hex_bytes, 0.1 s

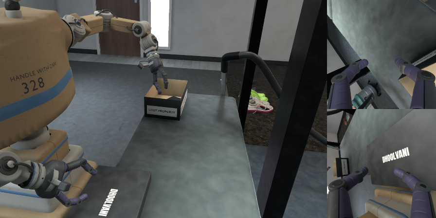R -202 496 532, 56 64 53, -29 75 -59, 52, tips 0 -35 146, 0 33 147. L 4 420 1089, 30 79 -54, -38 62 69, 54, tips 0 35 146, 0 -35 147. Camera 719, 1 44 90, 100 -2 0

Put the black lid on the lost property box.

7A280E7A58797E787F9168008008008008008008717768608AE89D845937800800800800800800
